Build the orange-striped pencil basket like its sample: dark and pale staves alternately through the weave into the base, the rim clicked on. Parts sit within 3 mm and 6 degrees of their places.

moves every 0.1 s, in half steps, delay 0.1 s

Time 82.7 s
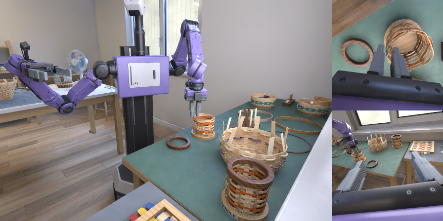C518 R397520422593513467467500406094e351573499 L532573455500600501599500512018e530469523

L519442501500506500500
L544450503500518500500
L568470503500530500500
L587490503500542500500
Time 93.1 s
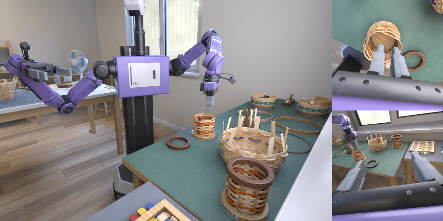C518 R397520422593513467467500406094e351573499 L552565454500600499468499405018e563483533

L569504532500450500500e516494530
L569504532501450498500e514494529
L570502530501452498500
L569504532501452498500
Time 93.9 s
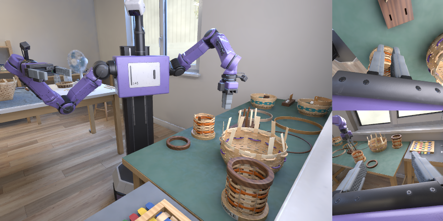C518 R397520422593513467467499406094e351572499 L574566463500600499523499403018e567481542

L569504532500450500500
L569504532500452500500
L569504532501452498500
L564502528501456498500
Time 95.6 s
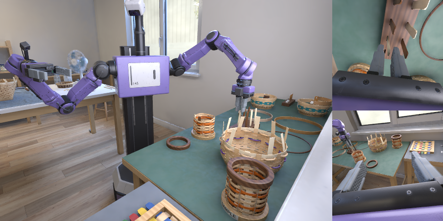C518 R397520422593513467467500406094e351573499 L593573471500600500564500423018e570484545

hold
L500500500500500500492
hold
hold
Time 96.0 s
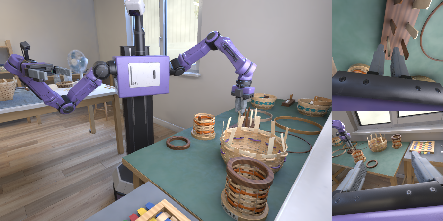C518 R397520422593513467467499406094e351573499 L593574472500600500564500423010e570484544

L500500500500500500496
hold
L500500500500500500497
hold
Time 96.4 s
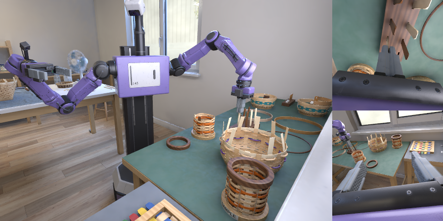C518 R397520422593513467467499406094e351573499 L593574471500600500564500423002e570484544

hold
L500498500
L500486500
L500470500
L499450502
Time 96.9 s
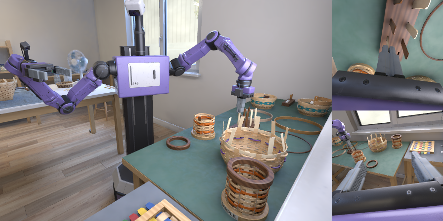C518 R397520422593513467467500406094e351573499 L593573471500600500564500423002e570484544

L499436502
L494440498500502500500
L486452492500504500500
L463460479500512500500
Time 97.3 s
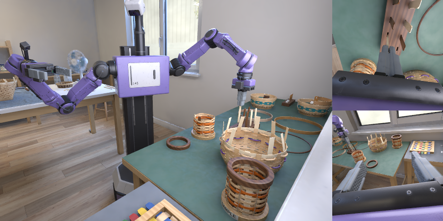C518 R397520422593513467467499406094e351573499 L592564471500600500564500423002e569481547

L442458466500522500500
L416448451500532500500
L400440443500538500500e469482470
L390434437500540500500
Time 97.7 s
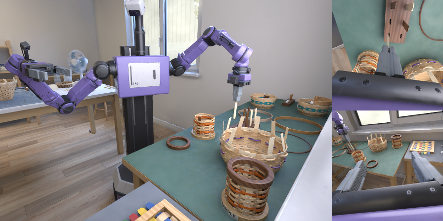C518 R397520422593513467467499406094e351573499 L580555465501600500551500414002e564477544

L387434433500542500500
L383444432499542502500
L379460430499542502500
L384480434499538502500
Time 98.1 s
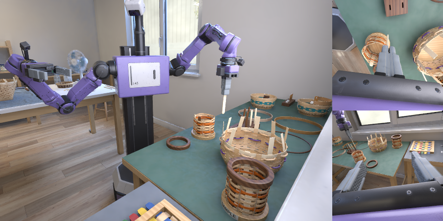C518 R397520422593513467467499406094e351573499 L562546454500600500530500405002e557475536

L394494441500536500500
L421504456500526500500
L447508470499518502500
L474508485
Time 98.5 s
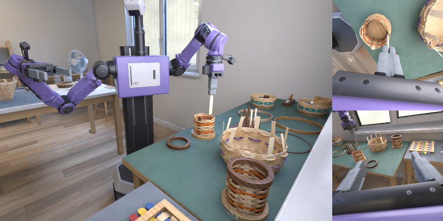C518 R397520422593513467467500406094e350573499 L548545446501600500514500401002e551475529

hold
hold
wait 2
L503510499
L503518499499498497500
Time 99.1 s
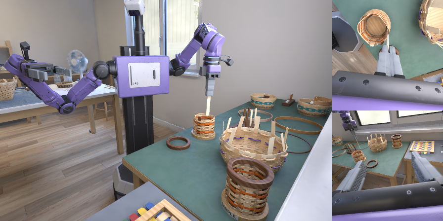C518 R397520422593513467467500406094e351573499 L545546445500600500512500401002e550476527

L503530499
L503536499
L502544501500498500500
L502552501e513518490
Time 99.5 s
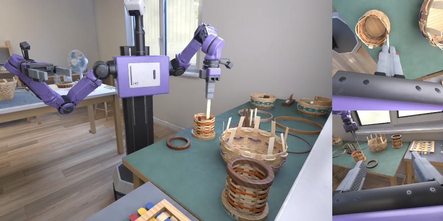C518 R397520422593513467467500406094e351573499 L546551445501600500513500401002e550477526

L500568500
L500582500
L500584500
L500576500
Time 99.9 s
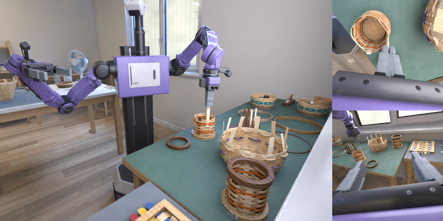C518 R397520422593513467467500406094e350573499 L546562445500600500513500401002e552481524

L500558500
L500544500
L500534500
L499528502
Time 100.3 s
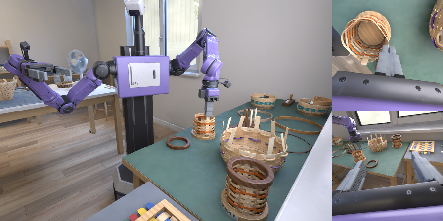C518 R397520422593513467467500406094e350573499 L546571445500600500513500401002e553483522

hold
hold
L500502500
hold
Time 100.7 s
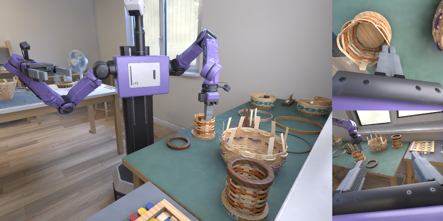C518 R397520422593513467467499406094e350573499 L546574445501600500513500401002e553484521

hold
L500500500500500500516
hold
hold
L500500500
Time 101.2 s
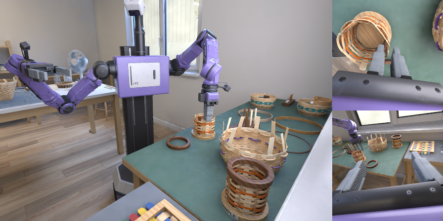C518 R397520422593513467467500406094e350573499 L546574445501600500513500401018e553484521

L500494500
L500482500
L504464501
L511446504500498500500
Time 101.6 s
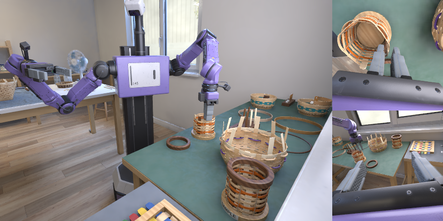C518 R397520422593513467467500406094e350573499 L546572445501600500513500401018e553484522

L532444511500492500500
L562460523500482500500
L593480533500472500500
L615496541500466500500e544504541
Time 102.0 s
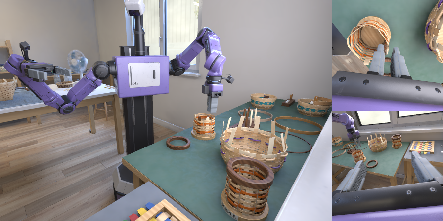C518 R397520422593513467467500406094e351573499 L554565447501600499521499402018e555481526

L627504544500462500500
L630508547500460500500
L632508546500460500500
L630506546500460500500
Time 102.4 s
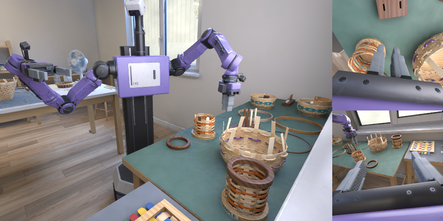C518 R397520422593513467467500406094e350573499 L575566454500600499542499409018e563482533

L626506546500462500500
L619506543500464500500
L598506535500470500500
L572504524501478498500
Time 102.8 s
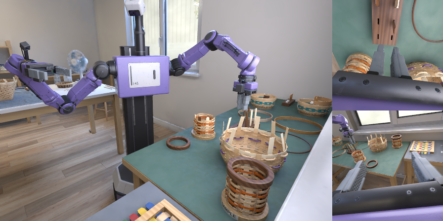C518 R397520422593513467467499406094e350573499 L592567461500600499558500418018e567485536

L545502516501486498500
hold
hold
hold
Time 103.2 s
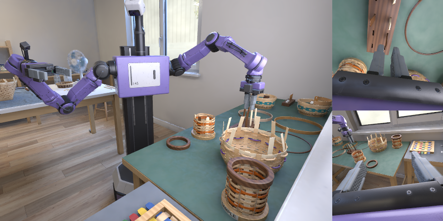C518 R397520422593513467467500406094e350573499 L600567463500600500564499423018e569487537

hold
L500514500
L498528499502500501500
L497540501
L500540500
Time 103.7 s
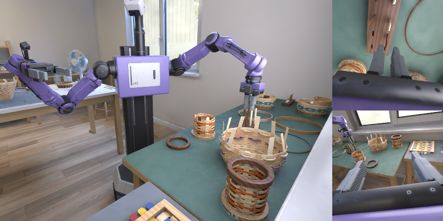C518 R397520422593513467467499406094e350573499 L600569463501600500564500423018e569487537

L500528500
hold
L500504500
hold
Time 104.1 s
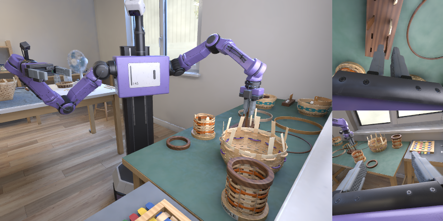C518 R397520422593513467467500406094e350573499 L600574463500600500564500423018e569489535

L500502500500500500492
hold
L500500500500500500496
hold
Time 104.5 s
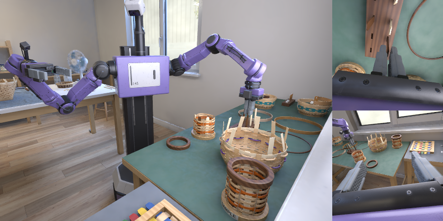C518 R397520422593513467467500406094e350573499 L600574463500600500564500423002e569489535

L500496500500500500497
L500486500
L500472500
L500452500e499486514
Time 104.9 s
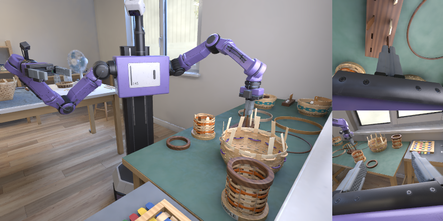C518 R397520422593513467467500406094e350573499 L600574463500600500564500423002e569489535

L498438499
L494442500
L486454497500498500500
L463462490500496500500
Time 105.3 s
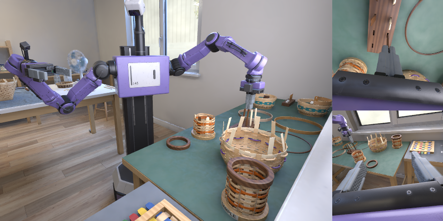C518 R397520422593513467467499406094e351572499 L599564463500600500564500423002e568486538

L439462480500492500500
L410454473500488500500
L390448467500484500500
L379442463500482500500
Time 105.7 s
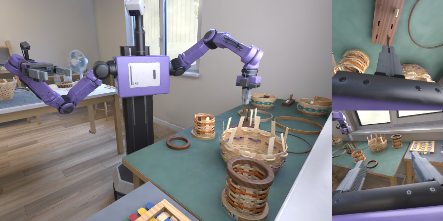C518 R397520422593513467467500406094e351572499 L589558460501600500568500427002e563480537

L376442461499482502500
L376444461499482502500
L377452462499484502500
L392464468500486500500e451478478
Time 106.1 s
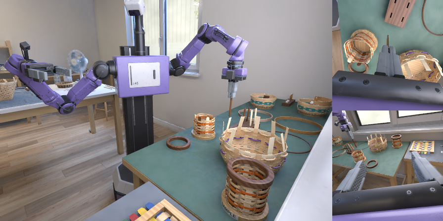C518 R397520422593513467467500406094e351572499 L572549455501600500574499433002e555474534

L412482473502488501500
L442496483
L466506489
hold
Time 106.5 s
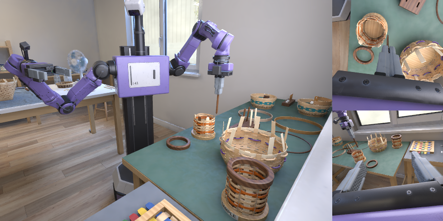C518 R397520422593513467467500406094e351572499 L555545450501600501579500439002e547471531

hold
hold
hold
L501510503
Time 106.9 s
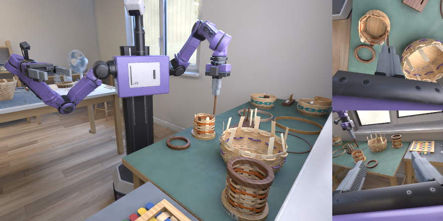C518 R397520422593513467467500406094e351572499 L554546449500600500579500439002e547471530

L501520503498498499500
L501532503
L502536501
L500544500
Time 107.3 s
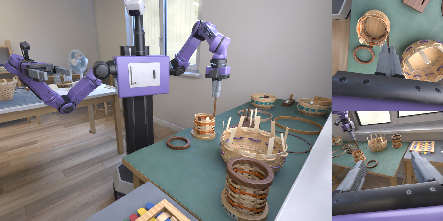C518 R397520422593513467467500406094e351572499 L554550449501600500580499440002e547472530

L500552500
L500568500
L500582500
L499586502
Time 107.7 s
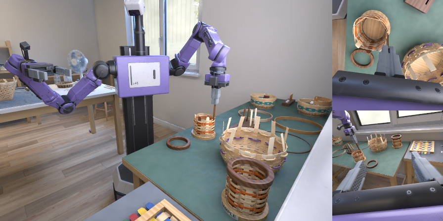C518 R397520422593513467467499406094e351572499 L554560449501600500580499440002e548474527

L500576500
L500558500
L499544502
L500532500
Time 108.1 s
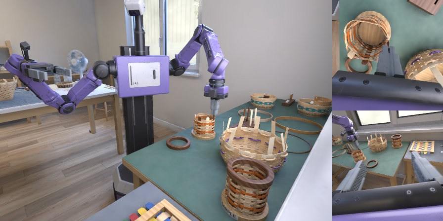C518 R397520422593513467467500406094e351572499 L554570449501600500580499440002e549477525

L500526500
L500518500
hold
hold
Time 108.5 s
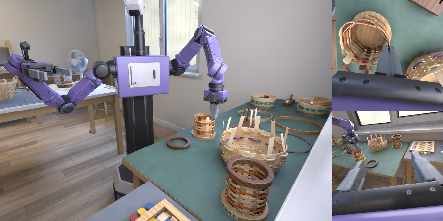C518 R397520422593513467467500406094e351572499 L554574449501600500580499439002e549479523

hold
L502500501500500500516
hold
hold
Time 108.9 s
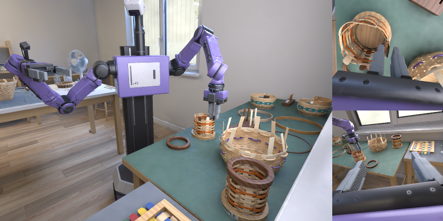C518 R397520422593513467467500406094e351572499 L554574449501600500580499439018e549479523

L500500500
L500494500
L500482500
L504464501
L511444504
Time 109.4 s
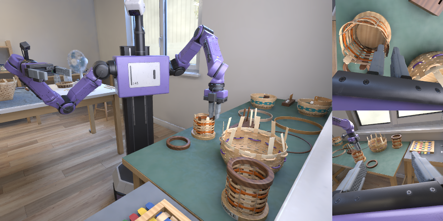C518 R397520422593513467467500406094e351572499 L554573449501600500580499439018e549479523

L533444513500504500500
L563460525502508501500
L595482538502512501500
L615498546502514501500
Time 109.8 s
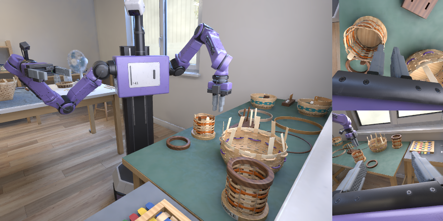C518 R397520422593513467467500406094e351572499 L562565453501600500578499437018e553476529

L626504550500514500500e565522547
L630506552500516500500
L630506552500516500500
L630508552500516500500
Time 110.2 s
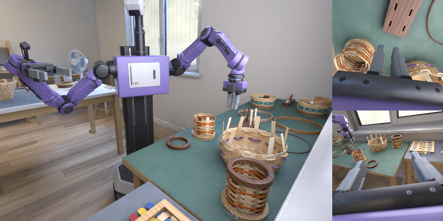C518 R397520422593513467467500406094e351572499 L580565459500600500573500431018e560479535

L626508550501514498500
L619508547501514498500
L600506540501512498500
L574504530
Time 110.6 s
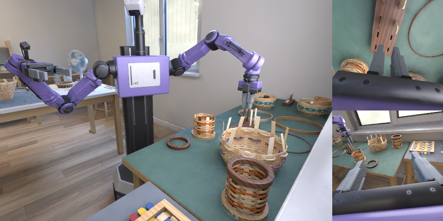C518 R397520422593513467467499406094e351572499 L603567468500600500566500425018e570485541

L545502518500506500500
L522500509
hold
hold
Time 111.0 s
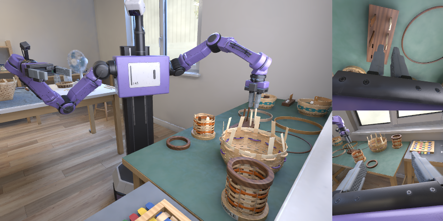C518 R397520422593513467467499406094e351572499 L608567470500600500564500423018e572487542

hold
L500514500
L498526499
L498538499
L498540499
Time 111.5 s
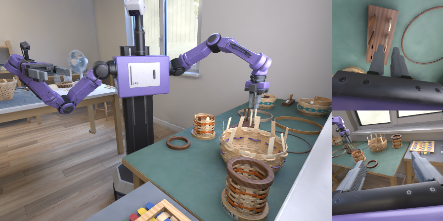C518 R397520422593513467467499406094e351572499 L608569470500600500564500423018e572488541

L499530502
hold
hold
hold
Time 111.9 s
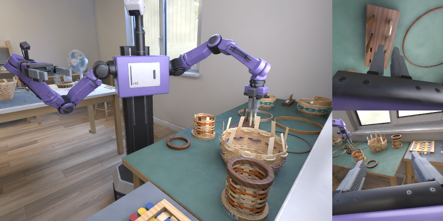C518 R397520422593513467467500406094e351572499 L608574470500600500564500423018e573490541

hold
L501500498500500500492
hold
L500500500500500500496
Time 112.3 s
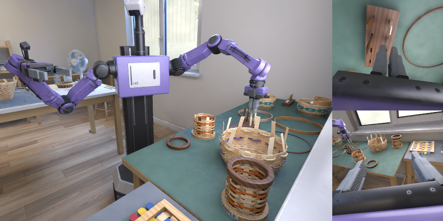C518 R397520422593513467467500406094e351572499 L608574470500600500564500423010e573490541

hold
L500500500500500500497
L500500500
hold
